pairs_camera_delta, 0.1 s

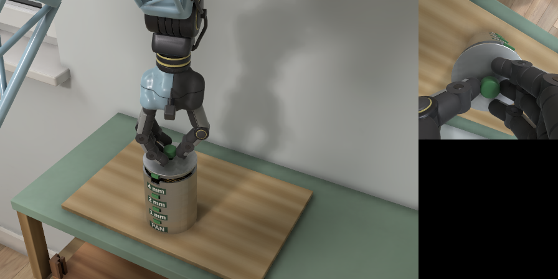R -72 14 1053, -6 81 59, -100 -8 1, 21, tips 0 -21 176, 30 12 176, 0 23 179, -30 12 176. Camera 826, 2 -81 -59

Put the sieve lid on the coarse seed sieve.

position x=+0 y=+6 z=+4 rotation rx=-0.1 ry=-0.3 rz=+0.3 grip=-15 thumb thumb_x=+0 thumb_y=+5 thumb_z=-2 index index_x=+0 index_y=+0 index_z=+0 middle middle_x=+0 middle_y=-13 middle_z=-4 ring ring_x=+0 ring_y=+1 ring_z=+0
